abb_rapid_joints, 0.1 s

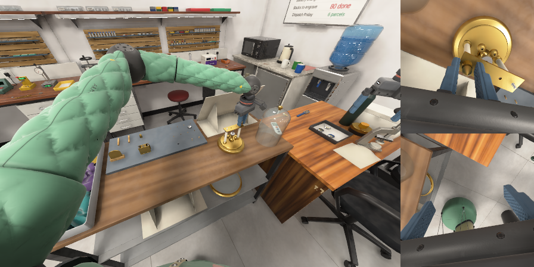R joints 99 85 -82 108 -85 105 -132, 618 -624 321, 1 0 -100, -40 -91 0, 110. L joints 102 8 -107 88 -78 75 118, 760 -188 152, 0 0 -100, -66 75 0, 24. Torso joints 686. Base. Head 4 41. Camera 147 -2 602, 75 5 -66, 7 -100 -1
T_ROB_R: MoveAbsJ [98.6,85.2,-82.1,108.3,-84.6,104.7,-132.3], vmax, fine, tool0;
T_ROB_R: g_MoveTo 110.0;
T_ROB_L: MoveAbsJ [101.7,8.0,-106.9,87.8,-77.7,75.1,117.9], vmax, fine, tool0;
T_ROB_L: g_MoveTo 24.3;
Set_torso [685.5];
Set_base [0.0,0.0,0.0];
Set_head [3.9,41.0];

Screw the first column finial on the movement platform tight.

T_ROB_L: MoveAbsJ [102.7,7.6,-108.3,87.7,-76.5,73.9,141.6], vmax, fine, tool0;
